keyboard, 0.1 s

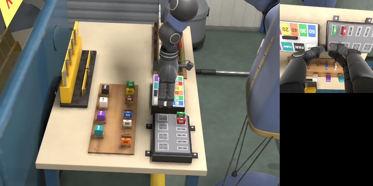R 116 965 1286, 0 100 -1, -4 -1 -100, 14, tips 0 -19 177, 15 18 178, -15 17 178. Camera 1067, 2 59 81, 100 -3 0

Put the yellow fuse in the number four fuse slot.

> a14 w16 x1
